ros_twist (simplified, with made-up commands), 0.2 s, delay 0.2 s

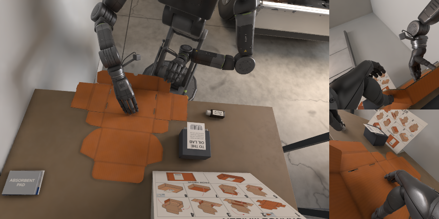R 546 -47 815, -5 11 -99, 70 71 4, 96, tips 15 -13 123, 21 105 124, 5 106 125, -13 107 122, -28 104 102. L 417 74 885, 93 -1 -37, -37 0 -93, 66, tips 15 -5 124, 21 -86 125, 4 -86 125, -13 -87 122, -28 -89 109. Base. Camera 873 176 1570, -42 -8 -90, -39 92 10

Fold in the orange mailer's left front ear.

right_twist: {linear: {x: 0.000, y: 0.000, z: 0.000}, angular: {x: 0.00, y: 0.00, z: 0.00}}
right_gripper: {position: 0.089}
right_thumb: {thumb_x: 0.000, thumb_y: 0.000, thumb_z: 0.000}
right_index: {index_x: 0.000, index_y: 0.000, index_z: 0.000}
right_middle: {middle_x: 0.000, middle_y: 0.000, middle_z: 0.000}
right_ring: {ring_x: 0.000, ring_y: 0.000, ring_z: 0.000}
right_little: {little_x: 0.000, little_y: 0.000, little_z: 0.000}
left_twist: {linear: {x: 0.052, y: -0.142, z: -0.017}, angular: {x: 0.07, y: 0.47, z: -0.26}}
left_gripper: {position: 0.062}
left_thumb: {thumb_x: 0.003, thumb_y: -0.010, thumb_z: -0.001}
left_index: {index_x: 0.000, index_y: 0.000, index_z: 0.000}
left_middle: {middle_x: 0.000, middle_y: 0.000, middle_z: 0.000}
left_ring: {ring_x: 0.000, ring_y: 0.000, ring_z: 0.000}
left_little: {little_x: 0.000, little_y: 0.000, little_z: 0.000}
cmd_vel: {linear: {x: 0.000, y: 0.000}, angular: {z: 0.00}}
